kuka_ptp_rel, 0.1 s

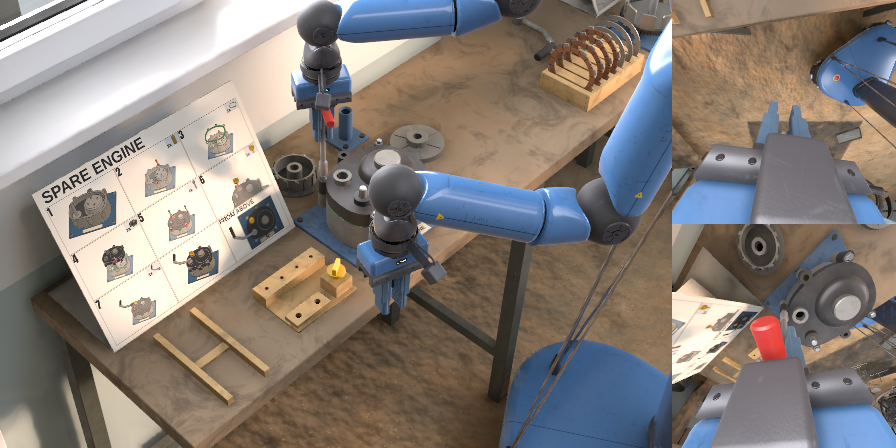R joints -23 47 44 0 -90 85, 639 20 212, 0 0 -100, -88 -47 0, 10. L joints 21 6 104 0 -110 -69, 441 355 187, 0 0 -100, -74 -67 0, 19. Torso joints 830. Base. Camera 245 1430 1402, 18 -70 -70, -97 -25 0

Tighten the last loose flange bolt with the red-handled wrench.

R: PTP_REL {A1 -0.20, A2 0.24, A3 -0.46, A4 -0.47, A5 0.26, A6 -12.06}
R: GRIP(0.0)
